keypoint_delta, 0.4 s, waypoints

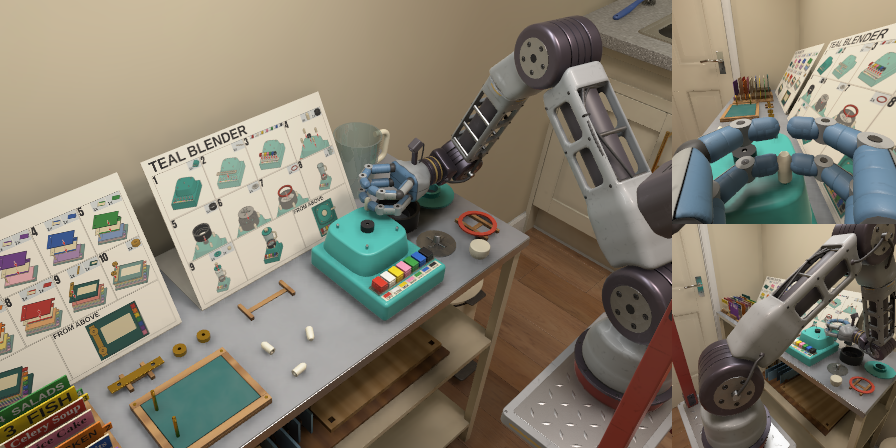R 77 783 1047, -84 1 -54, -54 0 84, 5, tips 19 -11 130, 18 11 131, -18 12 131, -18 -12 131. Base. Camera 924, 2 63 77, 100 -2 0

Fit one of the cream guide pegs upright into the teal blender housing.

R500507500498500504503500496t500500500i500500499m500486493r500514493 B500500500
